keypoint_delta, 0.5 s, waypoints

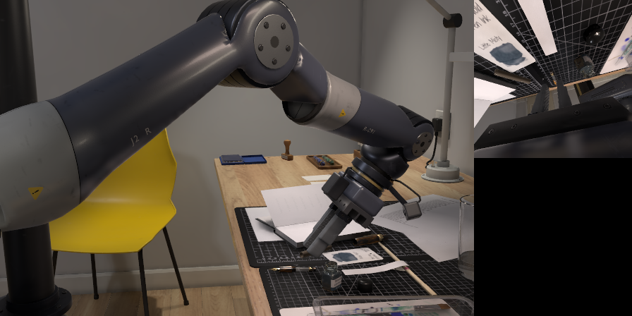R 117 297 759, -61 79 -6, 9 0 -100, 18. Camera 341, 0 20 98, 100 2 0

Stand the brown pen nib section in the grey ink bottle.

R498500499501500501501500501
